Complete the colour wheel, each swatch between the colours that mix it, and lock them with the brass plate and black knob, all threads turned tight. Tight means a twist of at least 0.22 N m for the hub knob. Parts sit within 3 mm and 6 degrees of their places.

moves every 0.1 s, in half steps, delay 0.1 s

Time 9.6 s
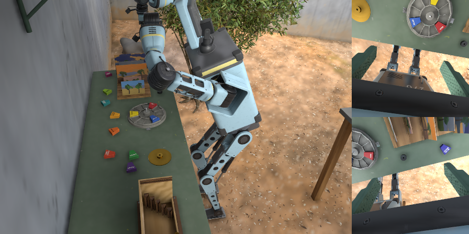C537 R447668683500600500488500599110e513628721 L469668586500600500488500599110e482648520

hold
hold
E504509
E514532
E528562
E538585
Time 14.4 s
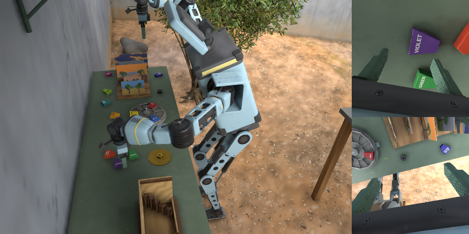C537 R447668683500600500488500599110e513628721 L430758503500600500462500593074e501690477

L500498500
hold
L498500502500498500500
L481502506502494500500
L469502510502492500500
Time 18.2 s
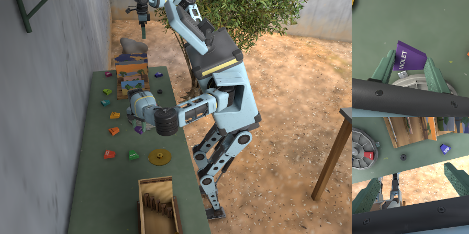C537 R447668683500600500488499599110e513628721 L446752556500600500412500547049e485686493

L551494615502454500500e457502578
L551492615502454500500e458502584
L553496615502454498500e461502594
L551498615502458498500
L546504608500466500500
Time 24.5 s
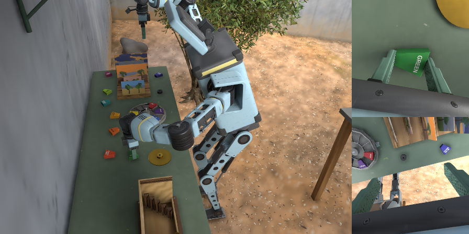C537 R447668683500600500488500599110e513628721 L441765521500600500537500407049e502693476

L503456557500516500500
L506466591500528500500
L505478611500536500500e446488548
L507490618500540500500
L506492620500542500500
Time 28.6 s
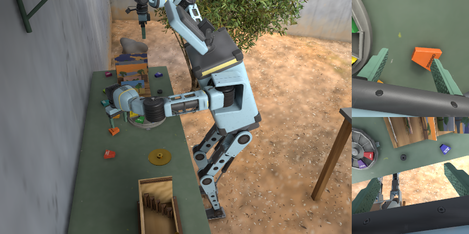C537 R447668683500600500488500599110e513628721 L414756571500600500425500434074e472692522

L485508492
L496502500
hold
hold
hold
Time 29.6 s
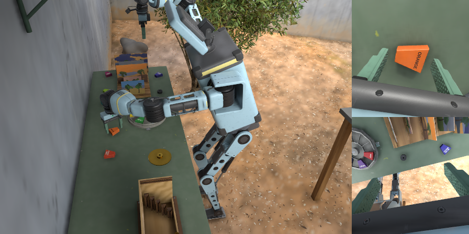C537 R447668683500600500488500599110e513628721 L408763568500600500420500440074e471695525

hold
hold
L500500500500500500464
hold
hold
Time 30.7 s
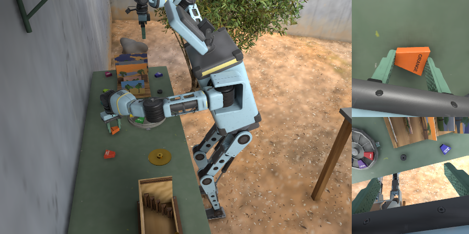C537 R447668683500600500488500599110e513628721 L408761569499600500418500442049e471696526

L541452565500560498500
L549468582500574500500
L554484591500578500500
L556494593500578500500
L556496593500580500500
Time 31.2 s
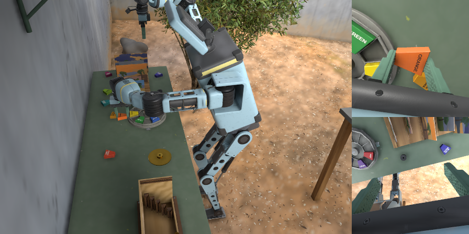C537 R447668683500600500488500599110e513628721 L420752588500600500400500498049e470690529

L556494593500580500500
L556492591500578500500
L556494591500578500500
L552500587500572500500
L539516565500548498500
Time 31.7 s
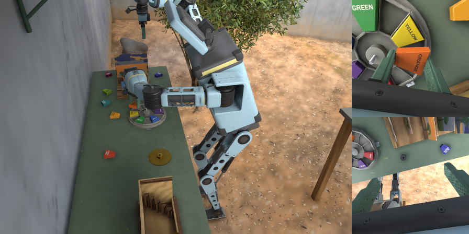C537 R447668683500600500488500599110e513628721 L435751613500600500425500566049e469689543

L523532541500524498500
L510526517
hold
hold
hold
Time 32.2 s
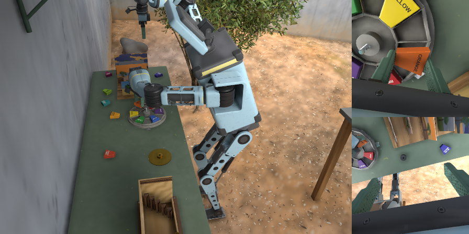C537 R447668683500600500488500599110e513628721 L439755621501600500437500578049e470692550

L500510500
L498520500
L498522500
L498520500
L500518500
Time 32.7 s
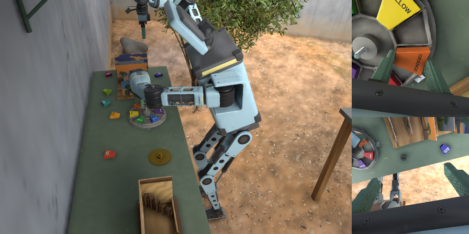C537 R447668683500600500488500599110e513628721 L439759621501600500437501578049e470694551

L500512500
L500506500
hold
hold
L500500500500500500513
hold
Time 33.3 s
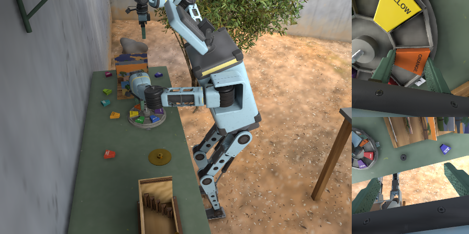C537 R447668683500600500488500599110e513628721 L439761621501600500437500578049e470695551

hold
hold
L500496498
L500476498
L497452492500500500512
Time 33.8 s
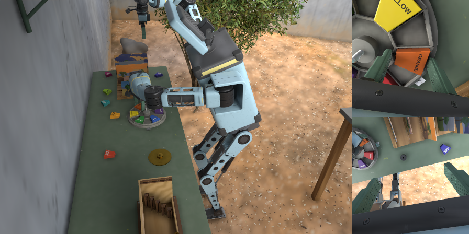C537 R447668683500600500488500599110e513628721 L439761621501600500437500578062e470695551

L490432469500494500500
L481426437500486500500
L474442408500478500500
L470466392500474500500e504472410
L467482385500472500500
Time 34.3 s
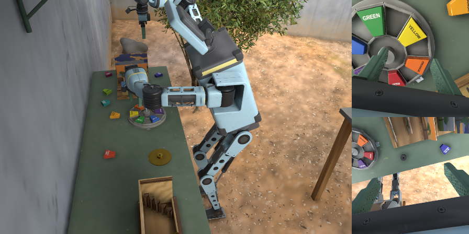C537 R447668683500600500488500599110e513628721 L435744605500600500428500569074e469687539

L465490383500472500500
L465496383500472500500
L465498381500470500500
L465500381500470500500
L465504383500472500500
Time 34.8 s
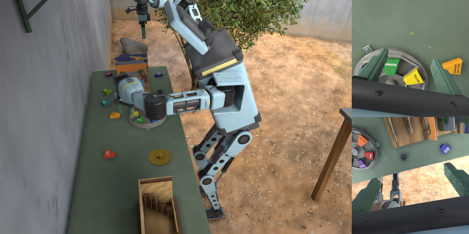C537 R447668683500600500488500599110e513628721 L426742574500600501412500548074e474684515

L465510383498472500500
L465514383498470500500
L467522385500470500500
L467532385500472500500
L468546392500476500500
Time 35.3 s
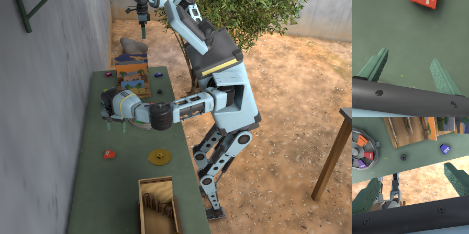C537 R447668683499600500488500599110e513628721 L417746542500600501402500522074e480686500

L471552402498480500500
L478548427498486502500
L485538452
L493522475
L497508492500500500500
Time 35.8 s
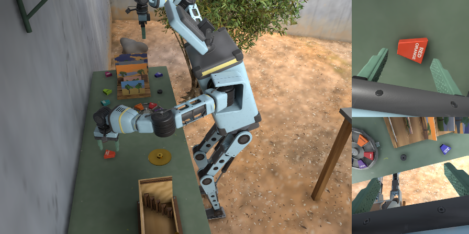C537 R447668683500600500488500599110e513628721 L411758522500600500400500509074e483692496

L500500500
hold
L500502500
L500512500500496500500
L500524498500492500500
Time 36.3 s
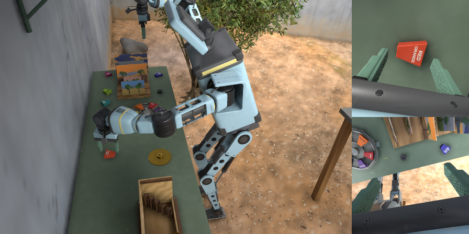C537 R447668683500600500488500599110e513628721 L411759521500600500400500509074e483693496

L500530498
L500526500
L500514500
hold
hold
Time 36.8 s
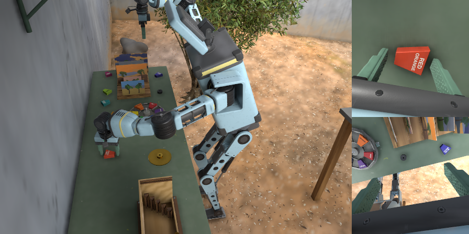C537 R447668683500600500488500599110e513628721 L411764521500600500400500506074e483696497

L500500500500500500464
hold
hold
hold
hold
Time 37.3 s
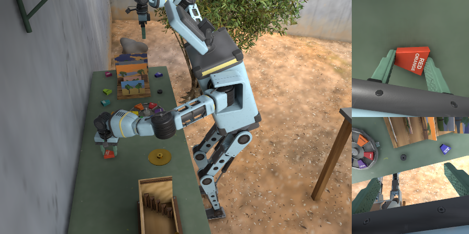C537 R447668683500600500488500599110e513628721 L411764521500600500400500506049e483696497

hold
L499480506
L498458518500502500500
L494448550500512500500e484468518
L492454584500522498500
L494466608500532500500
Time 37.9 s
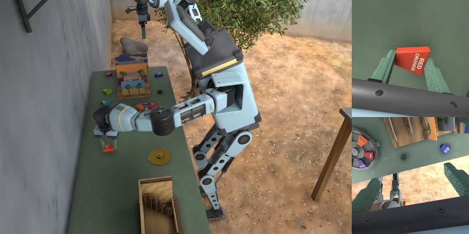C537 R447668683500600500488499599110e513628721 L410756528500600500401500512049e482692498

L495480614500540500500
L499492615500542500500
L505496617500544500500
L511498614500544500500
L519498615500544500500
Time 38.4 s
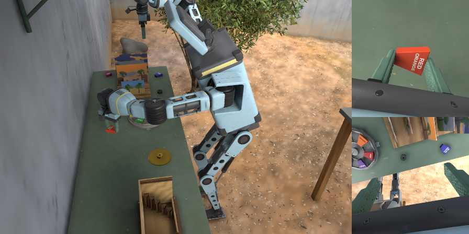C537 R447668683500600500488499599110e513628721 L410752559500600500412500547049e474690514

L527498612500544500500
L535498611502544500500
L544496608502544500500
L551496602500542500500
L559494599500542500500
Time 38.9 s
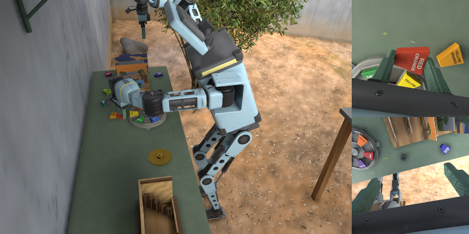C537 R447668683500600500488499599110e513628721 L419752589500600500438500579049e470690530

L567492596500544500500
L570492591500544500500
L574494589500542500500
L577500583500536500500
L576508577500528498500
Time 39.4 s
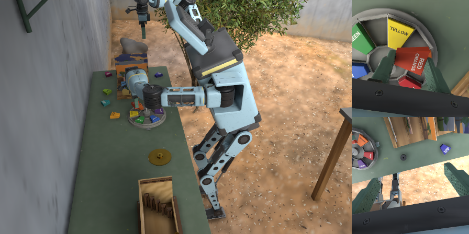C537 R447668683500600500488500599110e513628721 L437750614500600500474500596049e469689543

L556522555500516498500
L535528532
L515520514502502500500
hold
hold
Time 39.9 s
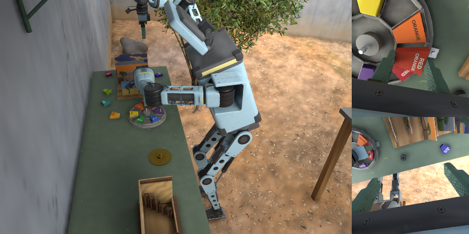C537 R447668683500600500488500599110e513628721 L448755625500600500484500599049e470692551

hold
L500512498
L500522498
L500524498
L500520500
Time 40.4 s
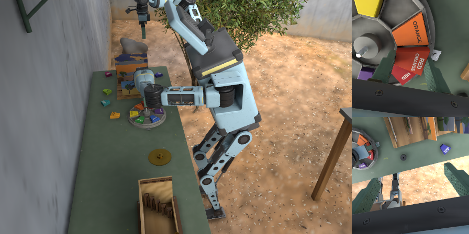C537 R447668683500600500488500599110e513628721 L448758624500600501484500599049e470693551

L500518500
L500514500
L500508500
hold
hold
L500502500498500500513
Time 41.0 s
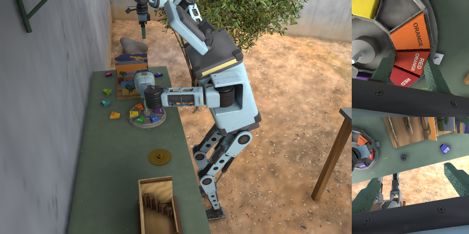C537 R447668683500600500488500599110e513628721 L448761624500600501484499599049e470695551

hold
hold
hold
R509504507500500500464 L500488500
R528514521 L500466500
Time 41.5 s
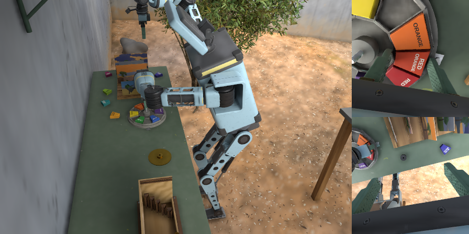C537 R447668683500600500488500599109e513628721 L448761624500600500484500599062e470695552

R550526542500496500500 L502444482
R572538561500492500500 L509430453
R586548570500486500500 L513438421e496458415
R591554569500480500500 L518460397e504468394
R574550555500480498500 L517480403
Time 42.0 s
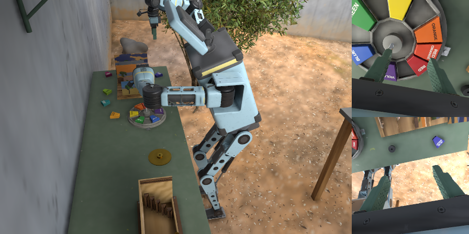C537 R464677698499600500481500598074e524641736 L450747612500600500484500599062e469687541

R544536533500486498500 L512492435
R528528519502492498500 L507500459
R522522517502492498500e500556516 L504500466
R522520515500492498500e507542511 L506498466
R523520513500492498500e517528508 L508496467
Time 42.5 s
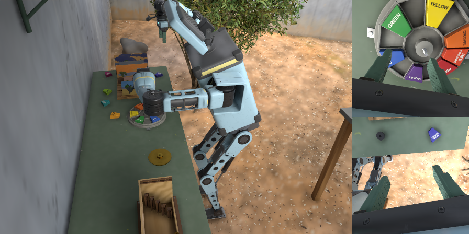C537 R475686705499600500469500595074e528666748 L453745597500600500484500599062e471685523

R523520513502492500500e529518507 L506496468
R523530511500490500500e544502503 L506498462
R522548505500488500500e567478498 L508496447
R523564497500486500500e572464490 L512496433
R519570488500482500500 L513494423
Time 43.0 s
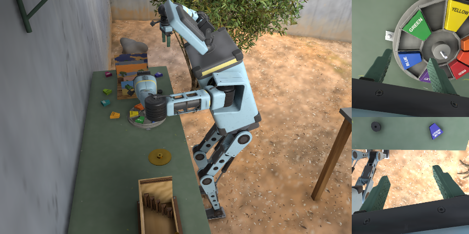C537 R481696708499600500461500592074e538669749 L455744586500600500484500599062e474684513

R498576464500478500500 L515492407
R475582439500474500500e424552511 L518490393
R458574425500476498500 L516490395
R452556426500478500500 L515488405
R450546426500478500500e360616476 L517488407498502502500e565488429
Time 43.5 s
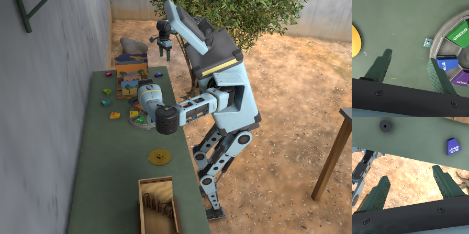C537 R476715694500600500442500582074e530676750 L459741560500600500484500599062e487684491

R445540421500478500500e362600456 L517484401e573488430
R436538412500476500500e370570443 L518482393e580492431
R430538405500474500500e385536436 L519482389e588496436
R427534403500472500500e395508434 L518480395
R426532405500472502500e407486433 L513484419
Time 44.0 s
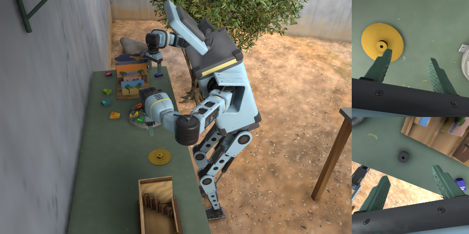C537 R459726672500600500425500567074e495698738 L464736532499600500485500599062e508682472

R424534407500472502500e414482428 L510490447
R422534406500472500500e421496420 L503492474
R422536406498472500500e428512413
R422540406498472502500e438518410
R424542409498472502500
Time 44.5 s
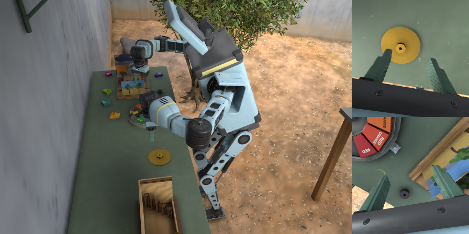C537 R441734649500600501412500547074e471697717 L466734522500600500485500599062e518682466

R424542409498472500500
R424548411498474500500
R424550411498474502500
R426552413498478502500
R427554417498484500500
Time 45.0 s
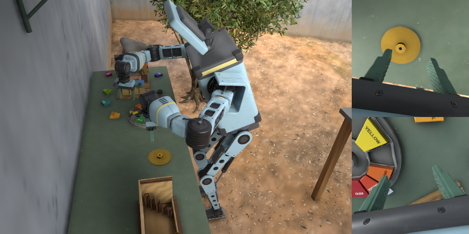C537 R418747622500600501402500521074e459701689 L466735523500600499485500599062e518681466

R434552424498488500500
R449544440
R462532459498498502500
R480518482
hold
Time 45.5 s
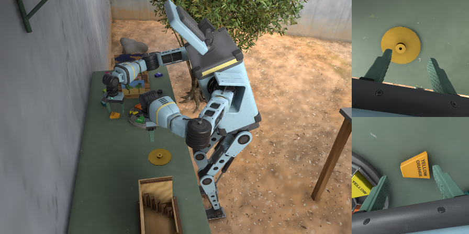C537 R404758606500600501401500514074e456703663 L466735522500600500485500599062e518681466

hold
R500502502500500500500
hold
R500500500
R498500500
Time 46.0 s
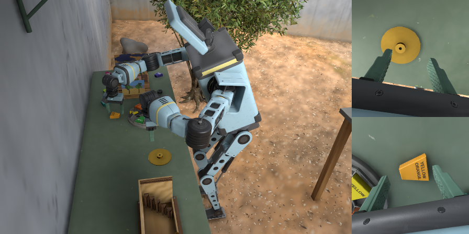C537 R404758606500600500401500514074e456703662 L466735523500600500485500599062e518681466

R494504501500502500500
R492510501
R494518501498502500500
R496522502
R498520502
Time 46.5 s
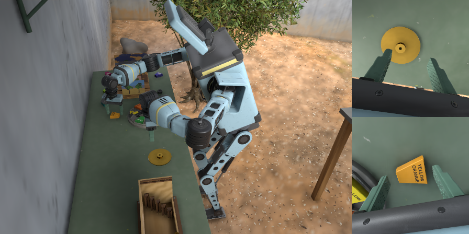C537 R403761606500600500401500515074e457704661 L466735522500600500485500599062e518681466

R498516500
hold
hold
R500500500500500500464
hold
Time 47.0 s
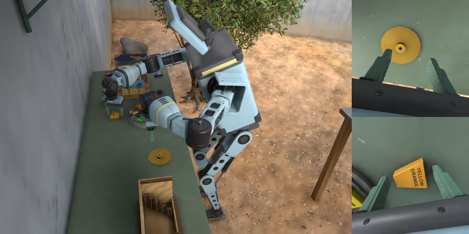C537 R402763606500600499401500515074e457706660 L466734523500600500485500599062e518681466

hold
hold
hold
hold
R502482500
R506462501500502500500
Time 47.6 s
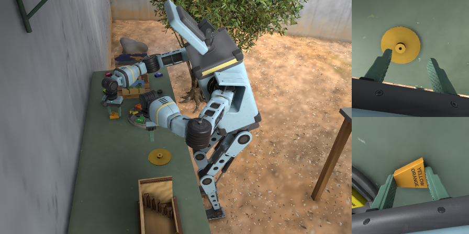C537 R402763606500600499401500515049e457706660 L466735523500600500485500599062e518681466

R527444507502510500500e492476537 L502500500
R553440512502516500500e493480560
R578458519500518500500e499496574
R596478523500518498500
R604494526500520498500
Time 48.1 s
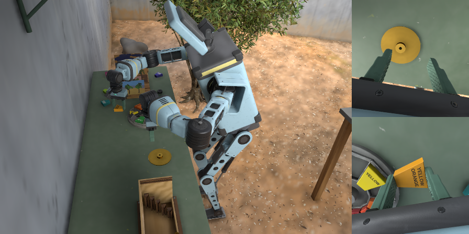C537 R413751608499600500403499525049e456702672 L466734523500600500485500599062e518682466

R594498523500518498500
R567514516500512498500
R535526508
R514522504500502498500
hold
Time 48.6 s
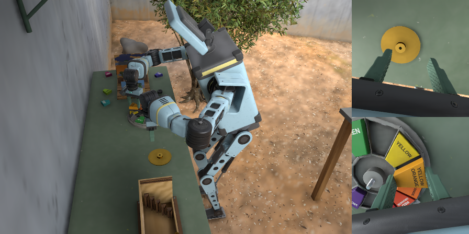C537 R433753613500600500407499536049e459707685 L466735523500600500485500599062e518682466

hold
hold
R500510500
R498520504
R498522504
R500520502
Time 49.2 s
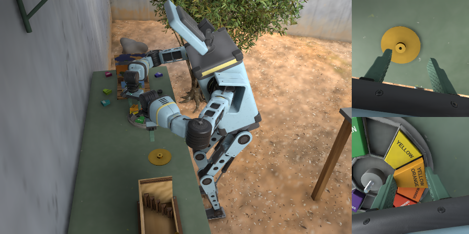C537 R433756614500600501407500537049e459709685 L466735523500600500485500599062e518682466

R502518500
R500514500
hold
hold
hold
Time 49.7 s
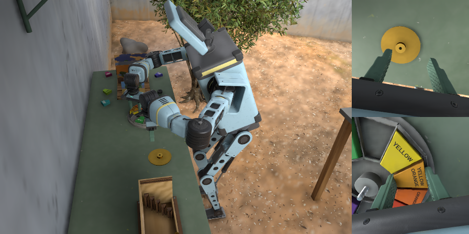C537 R433760614500600500407500537049e460711685 L466735523500600500485500599062e518682466

R500500500500500500513
hold
hold
hold
R500488500
R502464500
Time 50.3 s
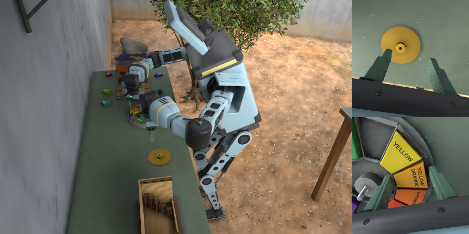C537 R433760614500600500407500537062e460711685 L466735523500600500485500599062e518682466

R509436511500496500512e494464513
R523414531502490500500e497450530
R538414555504482498500e502436555
R556434575504472496500e514442574
R566454592506466497500e526444590
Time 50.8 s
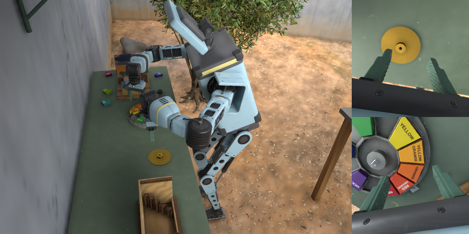C537 R438743620500600502405499530074e459700692 L466735522500600500485500599062e518682466

R567470600506466499500e539456595
R566484606508466499500e551476597 L500500500
R562490608508464499500e561488596
R556496611508464497500e571492597
R549498616508464497500e585492598
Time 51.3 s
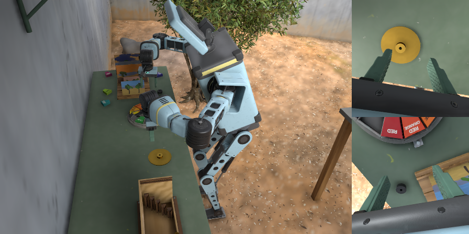C537 R455735646499600507400499499074e471691717 L466734523500600500485500599062e518681466

R543498620506464499500
R536502621506464501500
R526508622508464501500
R518512623508464501500
R510516620508466503500
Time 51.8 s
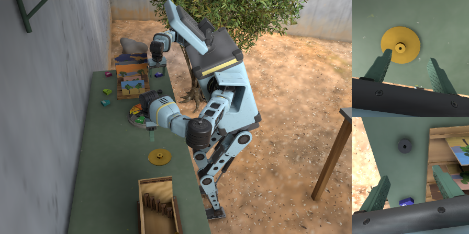C537 R466736678495599513406500466074e499689741 L466735523500600500485500599062e518682466

R502522621508466503500
R494530620506464503500
R489542615506464505500
R483552609506468505500
R480562600504474502500e548494502
